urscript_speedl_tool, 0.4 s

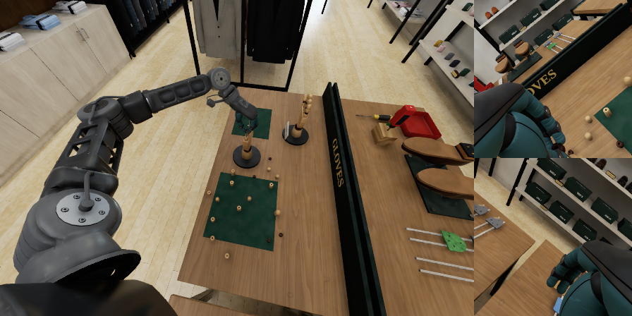R 484 398 -280, 0 100 1, 100 0 -6, 56, tips 15 11 124, 24 82 125, 6 82 125, -10 41 66. L 38 534 503, 5 100 -2, -95 5 31, 6, tips 17 -36 125, 24 -57 126, 6 -56 125, -10 -43 56. Base. Head 53 56. Camera 1521, 0 83 56, 100 0 0

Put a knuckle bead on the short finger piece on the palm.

speedl(in_tool([0.000, 0.000, 0.000, 0.00, 0.00, 0.00]), a=5) # right
rq_move(107) # right
set_thumb([0.000, 0.000, 0.000]) # right
set_index([0.000, 0.000, 0.000]) # right
set_middle([0.000, 0.000, 0.000]) # right
set_ring([0.000, 0.000, 0.000]) # right
speedl(in_tool([-0.001, 0.002, 0.048, 0.00, 0.00, 0.00]), a=5) # left
rq_move(255) # left
set_thumb([-0.001, 0.010, 0.006]) # left
set_index([-0.001, -0.003, 0.002]) # left
set_middle([0.002, -0.006, 0.002]) # left
set_ring([0.000, 0.000, 0.000]) # left
set_base([0.000, 0.000, 0.000])
set_head([0.00, 0.00])
